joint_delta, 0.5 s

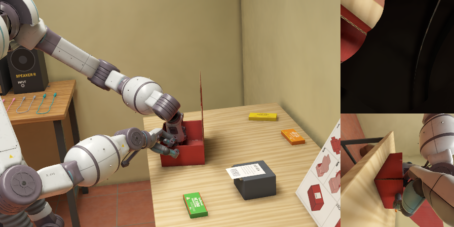R joints 29 34 -53 107 16 -21 -37, 624 22 66, 82 10 -56, 1 98 20, 0, tips 25 46 133, 27 71 136, 9 56 79. L joints 52 29 -68 91 13 -107 -58, 644 260 65, 35 92 -20, 1 21 98, 15, tips 24 -33 133, 26 -82 134, 9 -54 93. Torso joints 557. Base. Camera 641 -1610 823, -2 94 -35, 100 -1 -8

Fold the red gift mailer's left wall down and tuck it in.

R503505499501505503500500t503509496i504483490m500500500 L498502491487488507501497t500498499i500504500m500500499 B500500500
